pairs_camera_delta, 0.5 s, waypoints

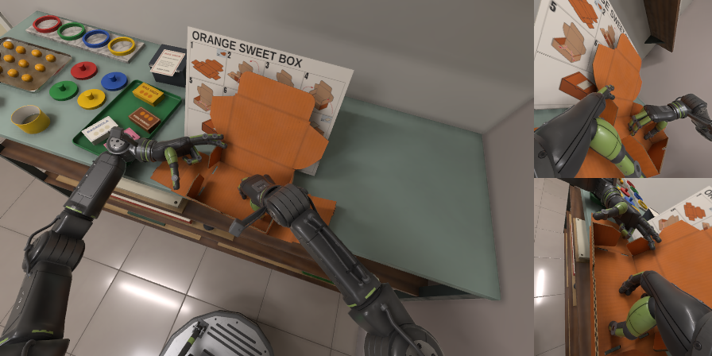R -38 71 674, -5 48 88, -52 -76 38, 57, tips 15 10 124, 23 80 125, 6 85 125, -10 40 66, -21 39 60. L -175 -27 659, 72 68 -14, -69 68 -25, 96, tips 17 31 114, 27 -143 97, 10 -135 117, -10 -37 59, -21 -38 54. Base. Camera 1510, 6 -46 -89

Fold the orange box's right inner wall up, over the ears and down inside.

R: position x=-1 y=+5 z=+6 rotation rx=-1.5 ry=+0.6 rz=-0.6 grip=+1 thumb thumb_x=-1 thumb_y=+0 thumb_z=+0 index index_x=+0 index_y=+3 index_z=+0 middle middle_x=+0 middle_y=-2 middle_z=+2 ring ring_x=+0 ring_y=+0 ring_z=+0 little little_x=+0 little_y=+0 little_z=+0 | L: position x=-1 y=+28 z=+1 rotation rx=-1.6 ry=+1.9 rz=+1.0 thumb thumb_x=+0 thumb_y=+0 thumb_z=+0 index index_x=+0 index_y=+0 index_z=+0 middle middle_x=-11 middle_y=+14 middle_z=+6 ring ring_x=+0 ring_y=+0 ring_z=+0 little little_x=+1 little_y=+0 little_z=+0 | base forward=+0 left=-1 turn_left=+0.0
